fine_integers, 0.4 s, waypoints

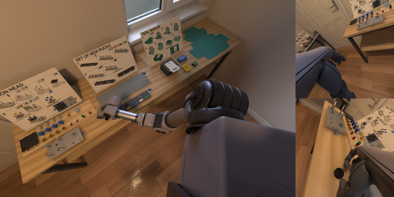R 541 -246 15, 1 0 -100, 94 34 1, 19, tips 15 23 108, 23 70 110, 5 44 74, -11 40 66, -27 38 59. L 320 310 187, 0 0 -100, -100 0 0, 96, tips 15 12 123, 26 -105 124, 5 -106 125, -16 -106 122, -40 -102 103. Base. Camera 176 -61 865, 11 -43 -89, -97 -25 0
54111,-24577,1534,18051,25668,63,1919,1550,2260,10844,2299,6986,10950,500,4372,7444,-1130,4006,6598,-2704,3755,5906,32036,30975,18692,-22221,22207,-2,9600,1502,1200,12308,2592,-10543,12444,500,-10620,12530,-1612,-10636,12167,-3973,-10203,10318,0,0,0

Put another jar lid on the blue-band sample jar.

54289,-23766,396,18247,25559,32,1862,1559,2264,10841,2258,6954,10946,500,4350,7403,-1157,4071,6519,-2709,3753,5914,32028,30986,18665,-22225,22204,0,9600,1500,1194,12310,2592,-10540,12445,500,-10616,12531,-1612,-10635,12167,-3972,-10201,10319,-20,8,0
